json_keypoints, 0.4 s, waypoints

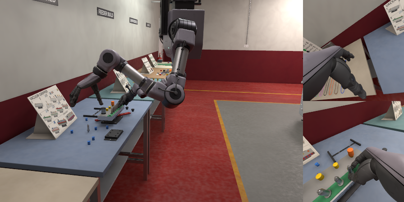R 374 -447 98, 57 31 -76, 30 -94 -15, 2, tips 15 34 124, 21 57 126, 5 44 68, -12 41 60, -27 38 55. L 498 375 336, 0 0 -100, -100 0 0, 96, tips 15 12 123, 26 -105 124, 5 -106 125, -16 -106 122, -40 -102 103. Base. Camera 343 1475 615, -11 -96 -24, -99 11 1
{"right": {"points": [304.8, -483.4, 189.2, 370.3, -436.5, 99.6, 376.8, -456.9, 96.3], "thumb": [15.0, 33.9, 124.4], "index": [21.3, 57.2, 126.1], "middle": [5.0, 44.1, 67.6], "ring": [-11.5, 40.9, 60.4], "little": [-27.3, 38.3, 54.6]}, "left": {"points": [497.8, 375.3, 455.6, 439.7, 375.4, 335.6, 555.7, 375.4, 335.6], "thumb": [15.0, 12.0, 123.1], "index": [25.9, -105.5, 124.4], "middle": [5.0, -106.2, 125.3], "ring": [-16.1, -106.3, 121.7], "little": [-39.7, -102.0, 103.2]}, "base": [0.0, 0.0, 0.000]}

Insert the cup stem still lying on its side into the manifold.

{"right": {"points": [306.4, -486.1, 189.2, 369.5, -435.2, 99.8, 377.7, -457.8, 96.1], "thumb": [14.4, 31.6, 124.5], "index": [21.4, 60.2, 126.0], "middle": [5.0, 44.0, 67.7], "ring": [-11.6, 40.9, 60.5], "little": [-27.5, 38.3, 54.7]}, "left": {"points": [497.8, 375.2, 455.5, 439.7, 375.2, 335.5, 555.7, 375.2, 335.5], "index": [25.9, -105.4, 124.4]}, "base": [0.1, 0.1, 0.000]}
